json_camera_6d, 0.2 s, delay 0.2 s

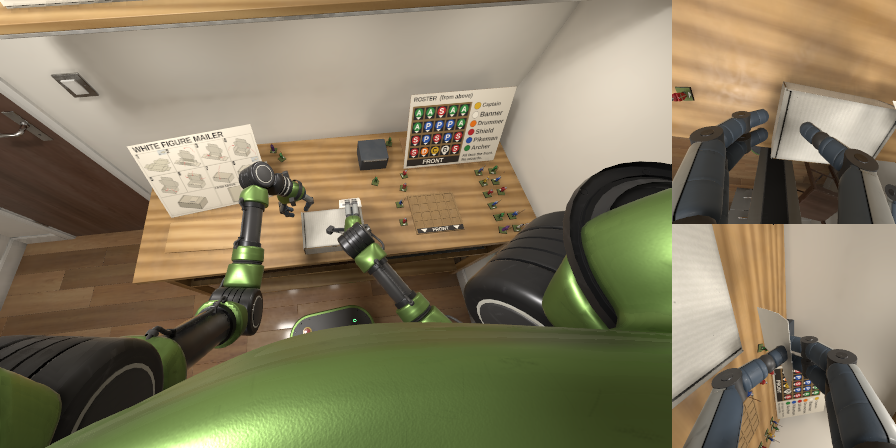R 51 -62 870, -3 -69 72, -10 -71 -69, 0, tips 0 -3 142, 12 7 145, -12 8 146. L -133 -50 898, 6 41 91, 97 -23 3, 34, tips 0 26 146, 12 -25 147, -12 -25 147. Base. Head -12 66. Camera 949, 0 -41 -91
{"right": {"position": [0.051, -0.062, 0.870], "rotation": [-0.995, 0.093, 0.042, -0.096, -0.714, -0.693], "gripper": 0.000, "thumb": [0.000, -0.003, 0.142], "index": [0.012, 0.007, 0.145], "middle": [-0.012, 0.008, 0.146]}, "left": {"position": [-0.133, -0.050, 0.898], "rotation": [-0.221, -0.882, 0.417, 0.973, -0.228, 0.034], "gripper": 0.034, "thumb": [0.000, 0.026, 0.146], "index": [0.012, -0.025, 0.147], "middle": [-0.012, -0.025, 0.147]}, "base": [0.000, 0.000, 0.000], "head": [-0.215, 1.150]}

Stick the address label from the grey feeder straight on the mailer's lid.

{"right": {"position": [0.015, -0.007, 0.866], "rotation": [-0.994, 0.104, -0.044, -0.032, -0.633, -0.774], "gripper": 0.000, "thumb": [0.000, 0.012, 0.135], "index": [0.012, -0.016, 0.130], "middle": [-0.012, -0.017, 0.131]}, "left": {"position": [-0.098, -0.060, 0.915], "rotation": [-0.117, -0.934, 0.338, 0.993, -0.107, 0.047], "gripper": 0.034, "thumb": [0.000, 0.026, 0.146], "index": [0.012, -0.025, 0.147], "middle": [-0.012, -0.025, 0.147]}, "base": [0.000, 0.000, 0.000], "head": [-0.214, 1.150]}
